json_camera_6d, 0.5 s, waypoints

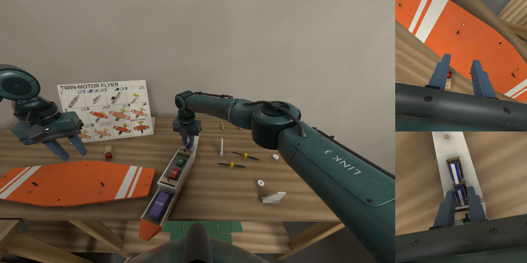R -42 54 615, 1 79 61, 95 18 -25, 20. L -367 65 401, 0 78 63, -92 25 -31, 34. Base. Head 0 38. Camera 495, 0 -79 -62
{"right": {"position": [-0.042, 0.054, 0.615], "rotation": [0.312, -0.583, 0.750, 0.950, 0.185, -0.251], "gripper": 0.020}, "left": {"position": [-0.367, 0.065, 0.401], "rotation": [0.402, 0.572, -0.715, -0.916, 0.253, -0.312], "gripper": 0.034}, "base": [0.000, 0.000, 0.000], "head": [0.000, 0.663]}

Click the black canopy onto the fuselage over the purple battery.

{"right": {"position": [0.033, 0.047, 0.577], "rotation": [0.437, -0.552, 0.710, 0.899, 0.261, -0.351], "gripper": 0.074}, "left": {"position": [-0.367, 0.065, 0.401], "rotation": [0.402, 0.572, -0.715, -0.916, 0.253, -0.312], "gripper": 0.034}, "base": [0.000, 0.000, 0.000], "head": [0.000, 0.663]}
